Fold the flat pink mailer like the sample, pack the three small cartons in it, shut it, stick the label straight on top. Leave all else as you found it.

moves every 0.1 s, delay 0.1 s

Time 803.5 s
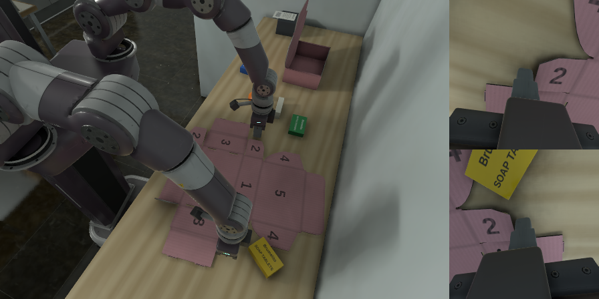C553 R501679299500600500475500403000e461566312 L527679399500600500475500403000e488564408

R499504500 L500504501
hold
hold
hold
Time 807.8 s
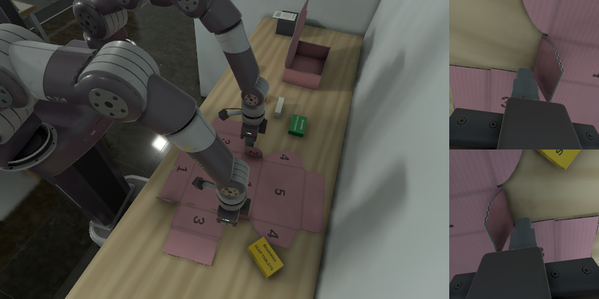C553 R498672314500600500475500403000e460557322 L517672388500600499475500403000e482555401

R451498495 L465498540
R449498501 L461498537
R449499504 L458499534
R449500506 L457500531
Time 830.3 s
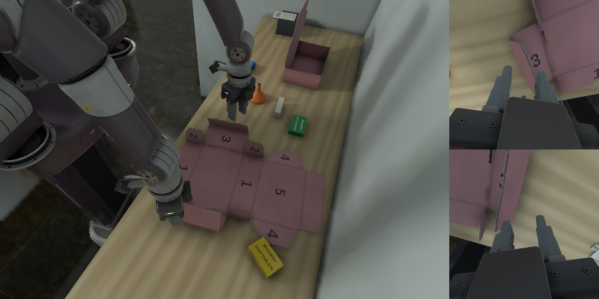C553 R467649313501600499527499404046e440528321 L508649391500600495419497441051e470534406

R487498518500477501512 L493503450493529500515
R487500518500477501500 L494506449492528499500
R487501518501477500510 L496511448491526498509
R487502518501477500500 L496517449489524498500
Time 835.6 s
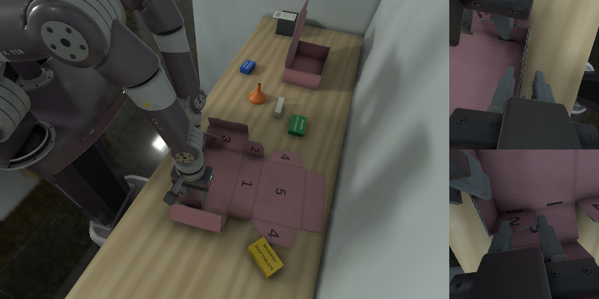C553 R478664331500600500597500474040e451542332 L468670349486586452404500527029e457554392

L498509496
L499504498
hold
hold
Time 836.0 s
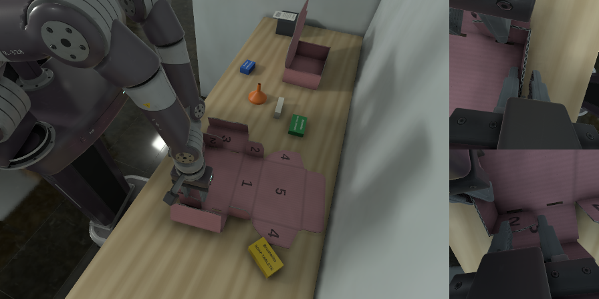C553 R478664331500600500597500474039e451542332 L467672348487587452404500527019e457557391

hold
L499499500500500500481
hold
hold
hold
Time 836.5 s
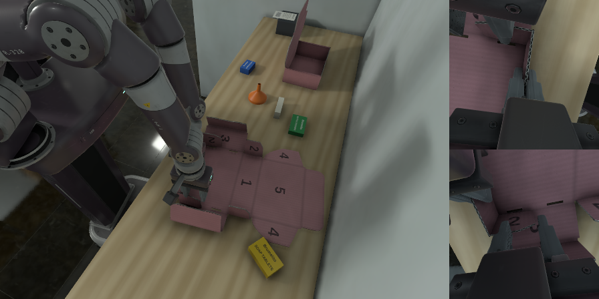C553 R477664331499600500597501474040e451542332 L468672348487587452403500526007e457557391

hold
L498500501
R504499497500501499522 L498501501
R516486492 L498502501
R528482488500500499517 L499503500
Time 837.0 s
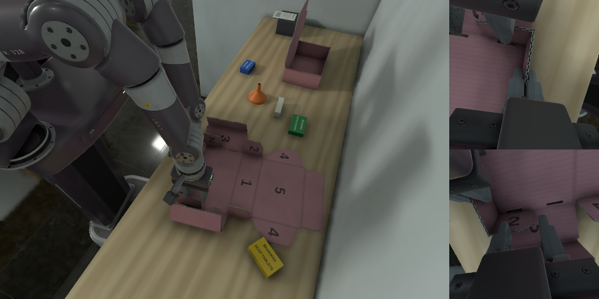C553 R479663330499600500596501473062e451542331 L468672348487586451404500526007e457557391

R538487487 L499504500
R542496487500500499512
R544500486
R539507488500500499505
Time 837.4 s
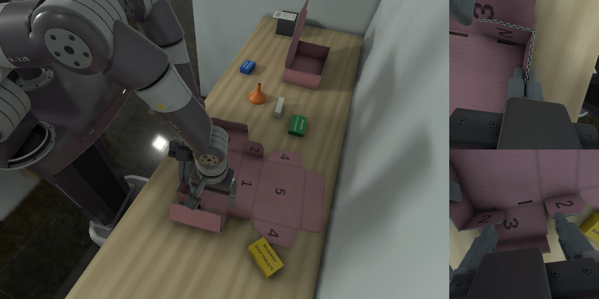C553 R495659325500600500596500473086e456546328 L468672348487586451404500526007e457557391

R527519492
R515530496
R506536499
R501529501
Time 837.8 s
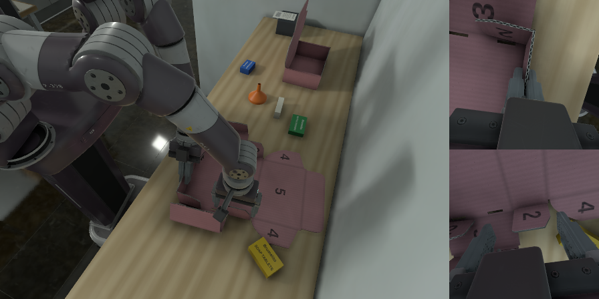C553 R506668321500600501596501473091e462559327 L468672348487587452404500526007e457557391

R498514501
hold
R499500500
hold
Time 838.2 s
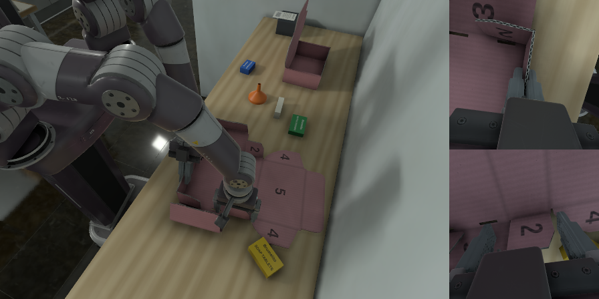C553 R506674322500600500596500473091e463562327 L468672348487587452404500526007e457557391

R498500500 L498506500
R494501501500499500500 L498509500
R492498502 L498510500
R493493502
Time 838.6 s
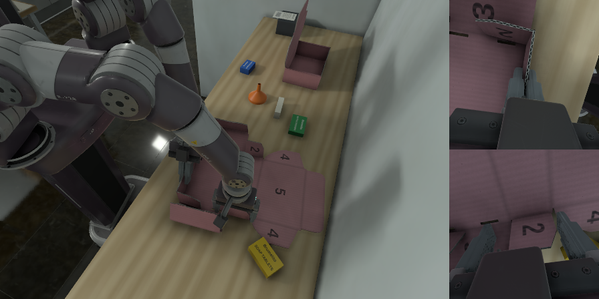C553 R504674322501600500597500474092e463561327 L468672348487587452404501526007e457557391

R491490502
R489488503
R487488504500500502497
R485490505500500502500
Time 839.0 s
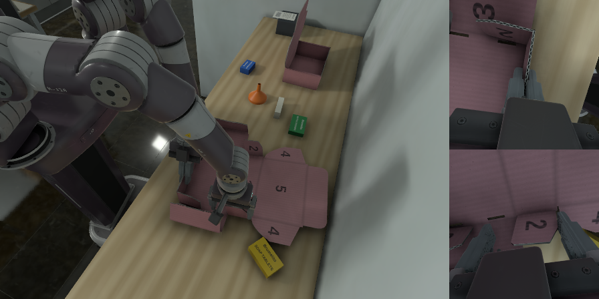C553 R502669323502600500597498474092e460555328 L468672348487587452404500526007e457557391

R481492505500500502495
R478492506
R475493508501500504490
R473497509501500504500
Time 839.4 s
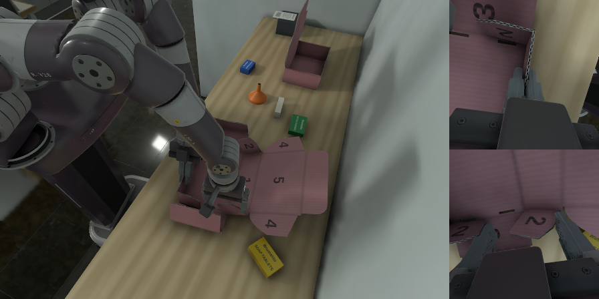C553 R497664325504600499597496474079e456548329 L468672348487587452404500526007e457557391

R473502508501500503491
R473506507
R476510506501500504500 L498508500
R481511504501500506500 L498504500
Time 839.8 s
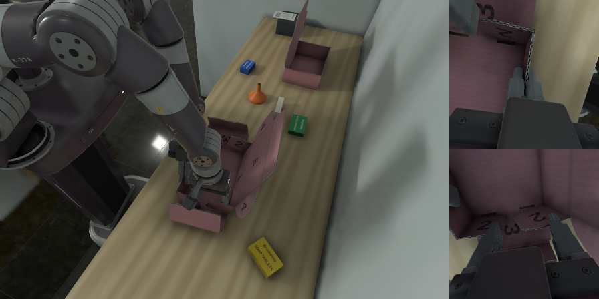C553 R487663328503600499597497475070e453544331 L468672348487587451404501526007e457557391

R487510502 L499503500
L499502500
R493509501501501504500
R493509501
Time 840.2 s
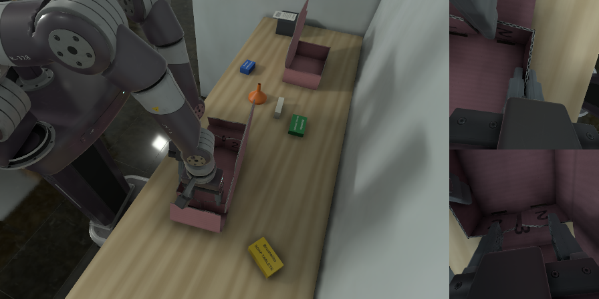C553 R484664329501600500597499475068e453544331 L467672348487587452404501526007e456557391

hold
hold
hold
L499502500500500501527
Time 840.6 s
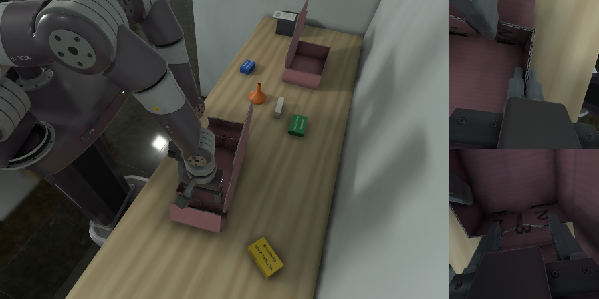C553 R484664329500600500597500474068e453544331 L467672348487587452404501526007e456557391

hold
hold
R495509500501500502500
L501489505
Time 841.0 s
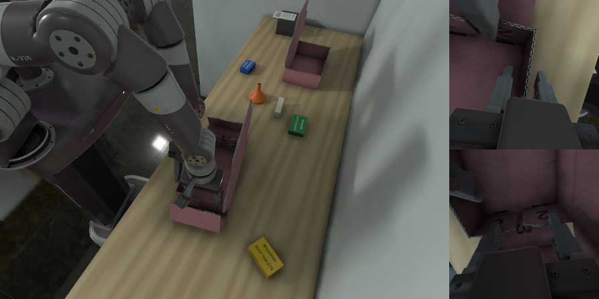C553 R484664329499600500597501474069e453544331 L467673348487586451404500526034e457558391

R495508500 L504471515
L511462525504496498510
L518464532510489496500
L522473534515482495518
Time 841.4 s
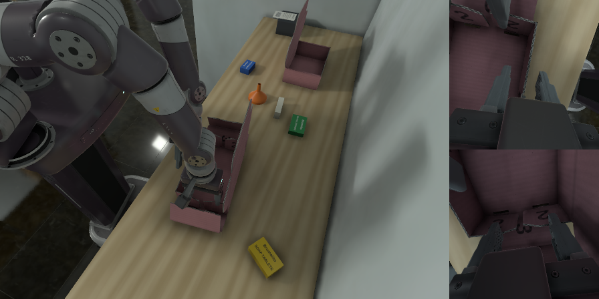C553 R484664329499600500597501475069e453544331 L472659358493590456402501519044e454543398

L526480534518478494500
L525485532518478494513
L522488529516480494500
L519489526515482494509
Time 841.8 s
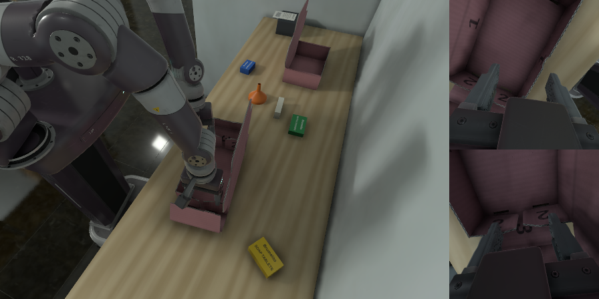C553 R484664329499600500597501475069e453544331 L482652371510597479401508490070e455531397

L519490529511480493500
L521490536506475490504
L521491539501473488500
L519493538496474487500
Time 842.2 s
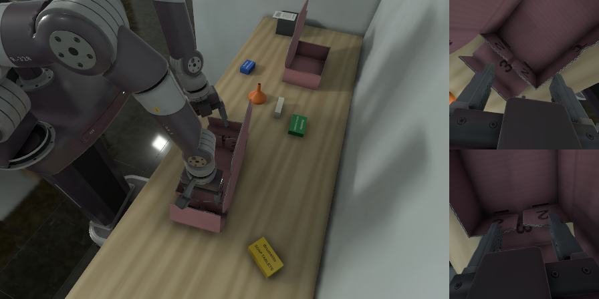C553 R484664329499600500597501475069e453544331 L490648385527596495411522459083e454527401

L518495537492474487505
L517496537490473488500
L514497531492478490500e477513524
Re504506500 L508498517496488494500e492505510
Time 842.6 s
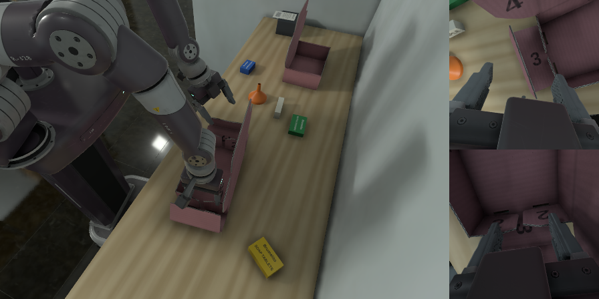C553 R484664329499600500597501475069e453545331 L497647400544590496436528428088e441534414

hold
hold
hold
hold
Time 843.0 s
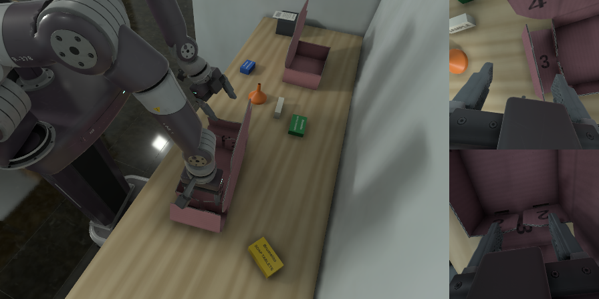C553 R484664329499600500597501475069e453544331 L498646401546589497439529426088e441533415

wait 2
L500500500499500500503
L504501504493495502500
L510501511484488504500
Re504506500 L511502513479486507500e561480509
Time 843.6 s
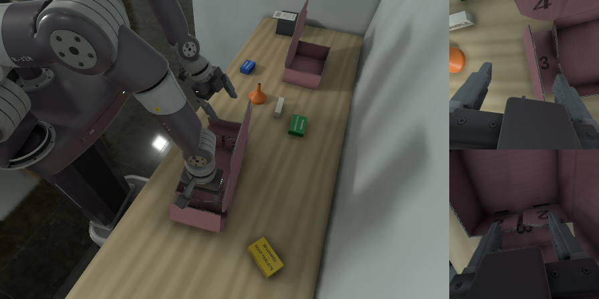C553 R484664329499600500597501475069e453545331 L500647403543590491445518418091e440536418

L509503510477489508500
L513507505470488508500
L523508505465485508500
L524505507468486510503
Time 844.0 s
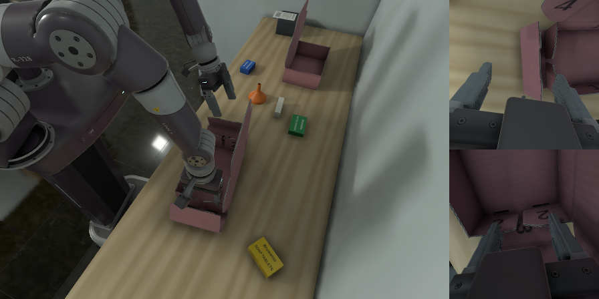C553 R484664329499600500597501475069e454544331 L503648406532588466459481411091e459533425

L510509502472491514500
L504512496475493513500
L501520489481494510500
L499528484487496507500
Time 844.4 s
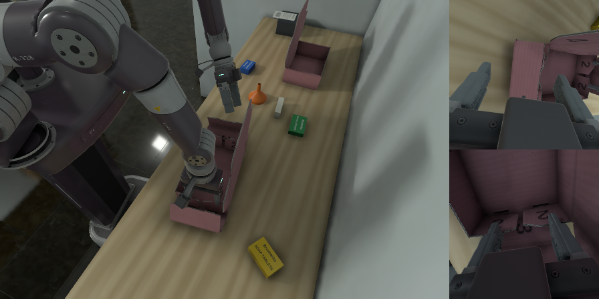C553 R484664329499600500597501475069e454544331 L506655405523576439476443421094e474544437

L496532481493498504500
L494530482498499501500
L495517489
hold
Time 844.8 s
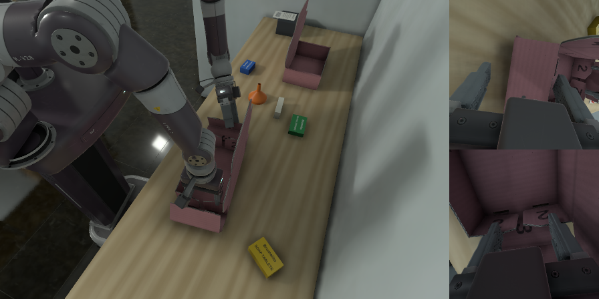C553 R484664329499600500597501475069e453544331 L505666398521573435480438424094e479556434

L499500499
hold
hold
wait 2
L495506495
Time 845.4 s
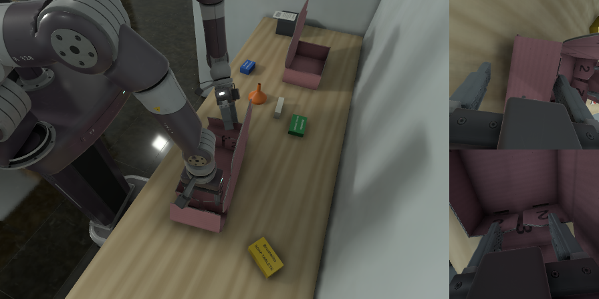C553 R484664329499600500597501475069e454544331 L505666398522573435479438424094e479556434

L492511490
L492507487499499500500
L494498485498499500500
L495488486497500501500
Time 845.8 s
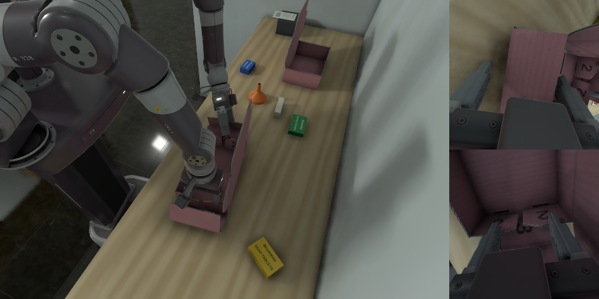C553 R484664329499600500597501475069e454544331 L502669393522572434480437425094e479558431

L496481488496500501500
L496478486495500501500
L495478482495499500500
L494483482495499499500
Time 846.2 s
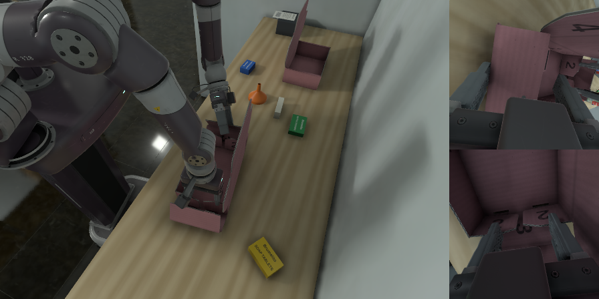C553 R484664329499600500597501475069e454544331 L500660387522568430481432429094e477552428

L495489483495499499500
L496496487496499499500
L497499490498498499500
hold
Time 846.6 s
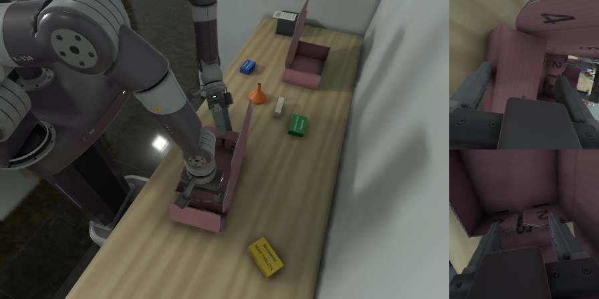C553 R484664329499600500597501475069e454544331 L499658382525564427482429432094e475552424

hold
hold
L499500499500500500462
hold
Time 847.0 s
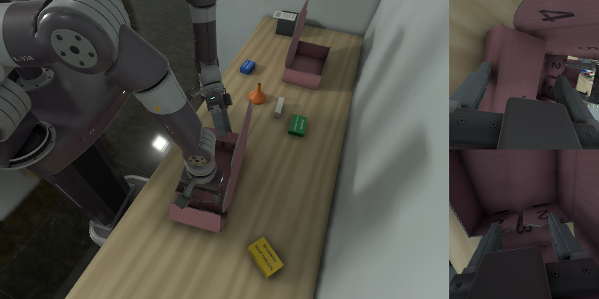C553 R484664329499600500597501474069e454544331 L499658382525564428482430431080e475552424

hold
L500499499
L500500499503500498497
R496508501 L500502499508498495500
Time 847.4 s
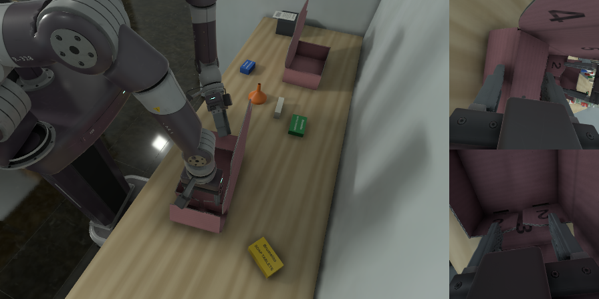C553 R484664329499600500597501474069e454544331 L499658382526565429481431430054e475551423

L499504499513497493497
L499505498516497492500
L498505498516497491500
L498506498516497490500
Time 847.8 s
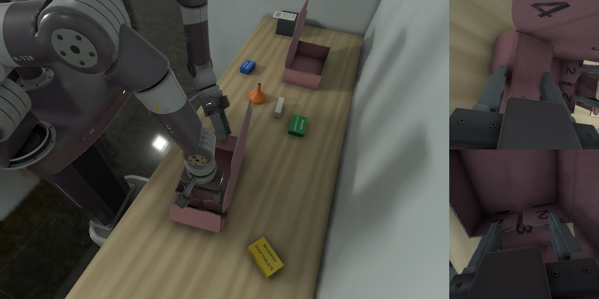C553 R484664329499600500597501474069e454544331 L499660382537575445478449417051e468548415

L498506498514497492495
L498504498510498494500
L499503499508499496500
L499503499507499496500
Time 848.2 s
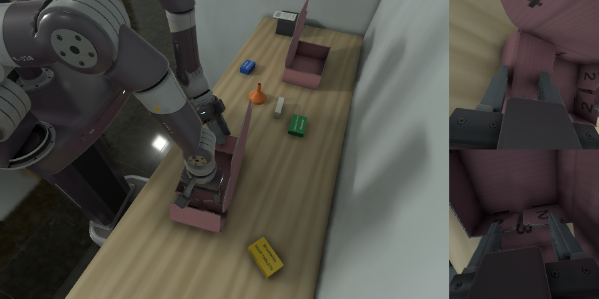C553 R484664329499600500597501475069e454544331 L499662381546579459476466409046e462548408

L500503499506499496500
L499503499505500497497
L499502499504500498500
Re504506499 Le461512514
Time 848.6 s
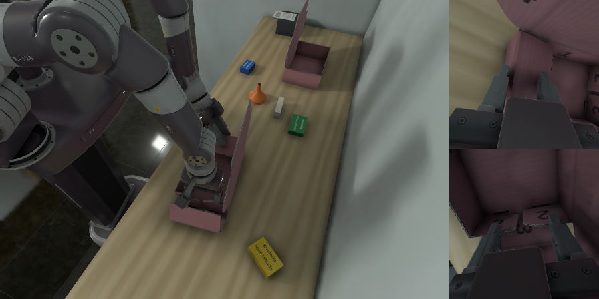C553 R484664329499600500597501475069e454544331 L499663381549579465475474407043e454550408

hold
hold
hold
hold
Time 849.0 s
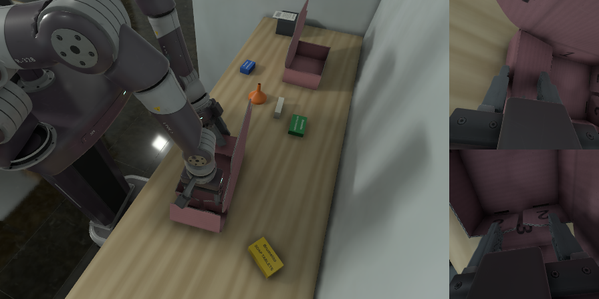C553 R484664329499600500597501475069e454544331 L499663381550579465475475406043e449552410

hold
hold
L500500499
hold
L500500499
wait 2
L501501498500502507503
L501502497501504515500
L502503498503504517500
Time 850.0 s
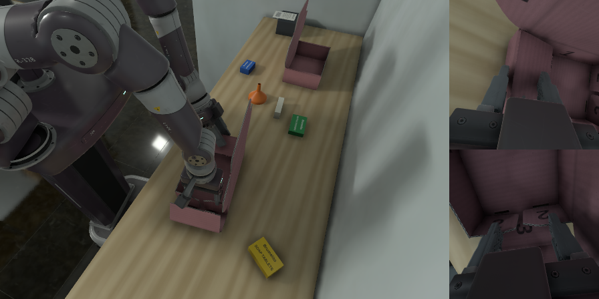C553 R484664329499600500597501475069e454544331 L499663381543583464475473407046e453550410

L502503498504504516500
L501503499504504515500
L500504499505504514496
L500507499510503507500
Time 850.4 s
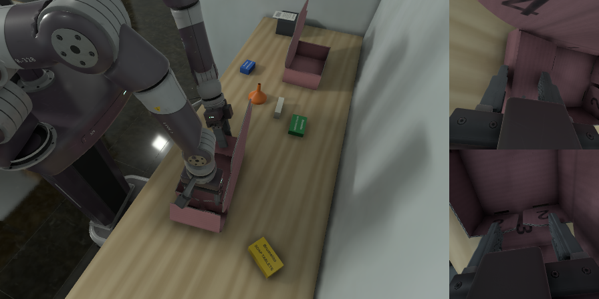C553 R484664329499600500597501475069e454544331 L499665381520592467476472407044e469545406

L500510499514501499497
L500511499516500495500
L499511499517500495497
L500511501518500495500
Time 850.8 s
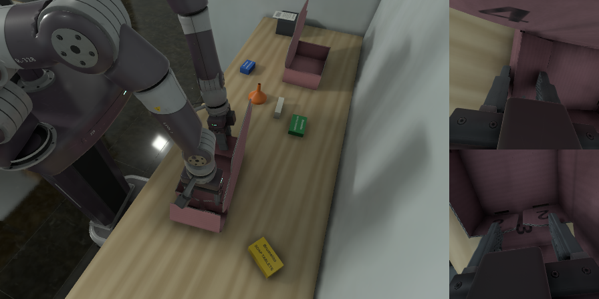C553 R484664329499600500597501475069e454544331 L500669381520597487475493404038e466548398

L500510503516500495496
L500507501508500491500
L499503498499501487497
L498502499495501487500
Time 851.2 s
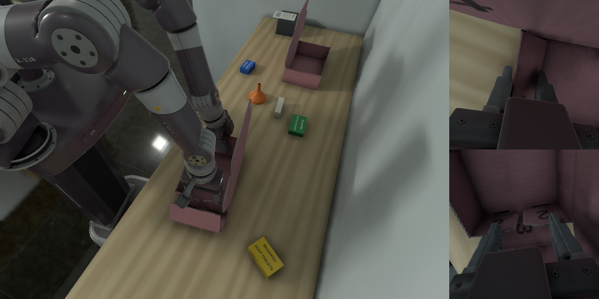C553 R484664329499600500597501475069e454544331 L500672383530595504475512404035e456555397

L497502500496501488500
L497502501497501489496e483508506
L498502501496501488500e495503499
Re503506499 L498502499494501487495e503501494
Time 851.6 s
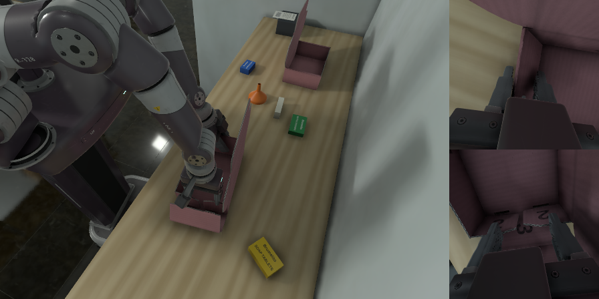C553 R483664329499600500597501475070e454544331 L500672383546589498475510404032e448559401

L497502499493502487500
L496502499493502487500
L496502499496501491500
hold
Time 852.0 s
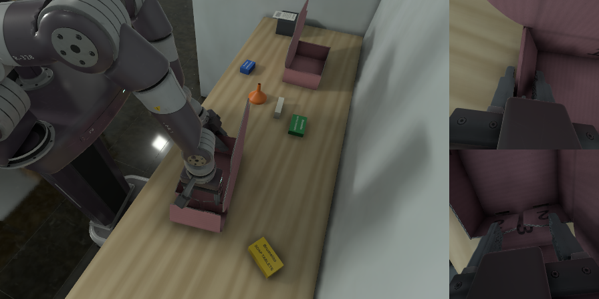C553 R483664329499600500597501475070e454544331 L500672383562577487475504403029e449561400

L498502500501500500496
L498502500501500500490
hold
R501500499500500500500 L500499499500500500506
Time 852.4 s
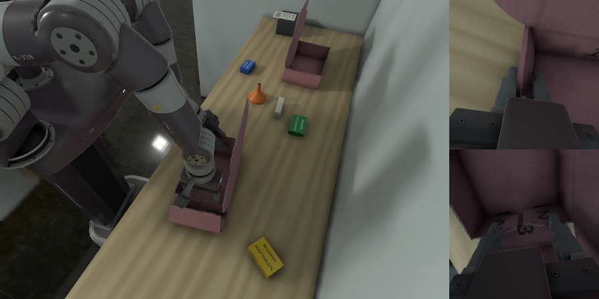C553 R483664329499600500597501475070e454544331 L500672383563576486475504403022e449561400

hold
L500500500
hold
hold
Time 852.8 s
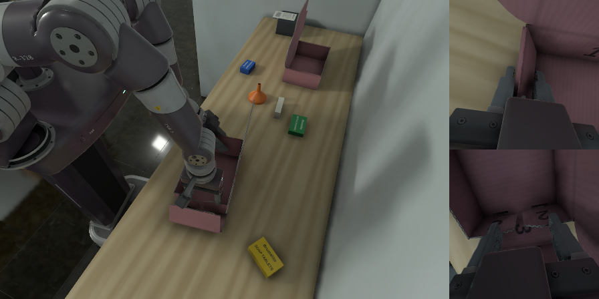C553 R484664329499600500597501475070e454544331 L500672382563576486475503403029e449561400

R497504501 L499500501501500500497
R497508501 L499500501501500500496
R496510501 L498501501502500500500
R496511500 L497502501
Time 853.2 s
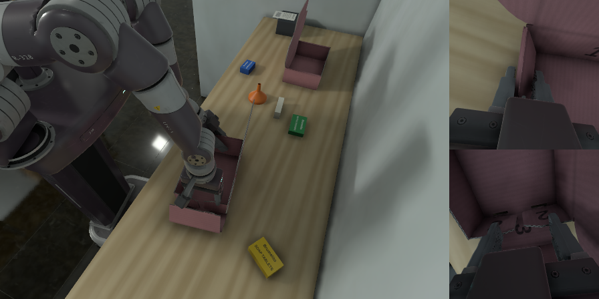C553 R484664329500600499597500475069e454544331 L500672383563576486475504403027e449561400

R500500500500500500500 L500500500500500500500
hold
L500499499500500500503
R499500500
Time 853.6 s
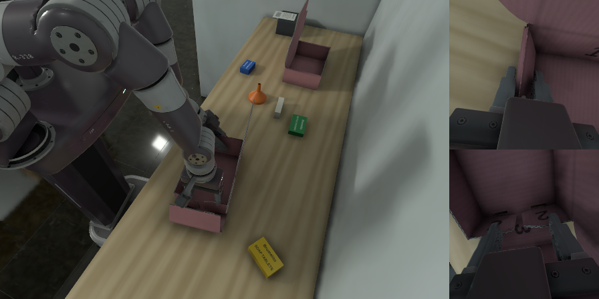C553 R484664329500600499597500475070e454544331 L500672383563576486475503403026e449561400

hold
L500500501
L500500501501500500490
R498504500 L501503504503500499500
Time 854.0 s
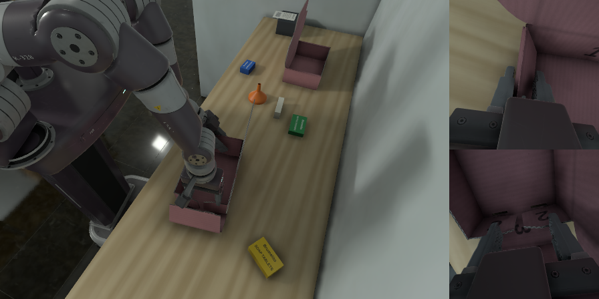C553 R484664329500600499597500475070e454543331 L500672382563576486475504403029e449561400

R497508500 L503507508505501499490
R497510500 L503508507505500499500e508506495
R496511500 L502507505e508505494
L501507503e507504495
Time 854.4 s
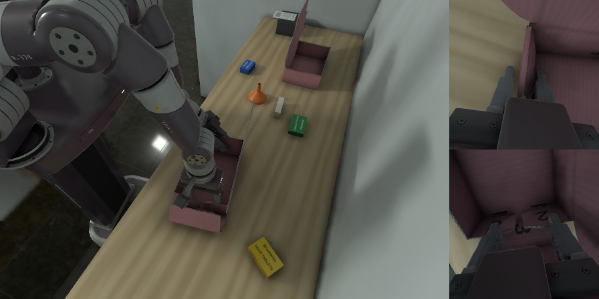C553 R484664329500600499597499475069e454544331 L501674384564576490474508404026e452562398

L501508503501500500490e506506497
Le504506498
hold
hold
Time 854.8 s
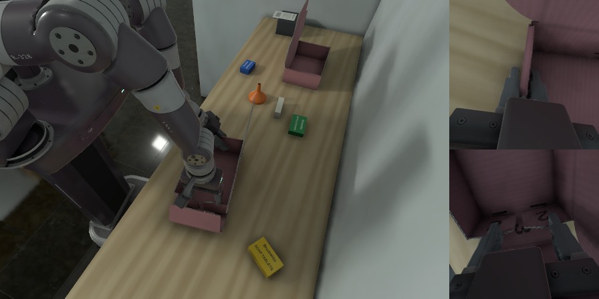C553 R484664328500600499597499475069e454544331 L501674384563577490475508403016e453562398

L501507501502501499493
hold
L501507501502501499504
hold
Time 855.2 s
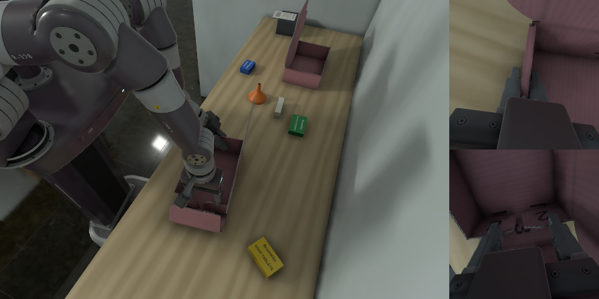C553 R484664328500600498597499475069e454544331 L501675385563577490475507403015e453562398

hold
hold
hold
hold
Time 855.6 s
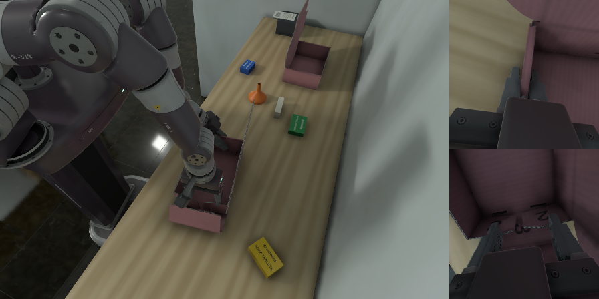C553 R484664328500600498597499475069e454544331 L501675385563577490475508403015e453562398

hold
L501510501502501499507
L501513501e506512494
L501514501501501498507e507514493
